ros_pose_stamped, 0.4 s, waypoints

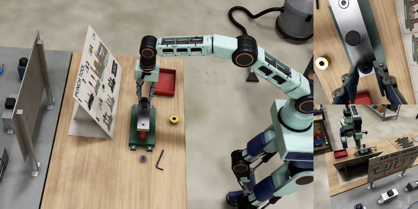R 675 -70 1044, -1 1 -100, 100 -8 -1, 32. Base. Camera 739 1086 2410, -6 -63 -77, -100 0 8
pose: {position: {x: 0.6754, y: -0.0699, z: 1.0443}, orientation: {x: -0.734, y: -0.679, z: 0.001, w: 0.005}}
gripper: {position: 0.0320}
base: {forward: 0.0000, left: 0.0000, turn_left: 0.000}

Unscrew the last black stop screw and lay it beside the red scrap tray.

pose: {position: {x: 0.6757, y: -0.0698, z: 1.0422}, orientation: {x: -0.946, y: -0.323, z: 0.003, w: 0.001}}
gripper: {position: 0.0240}
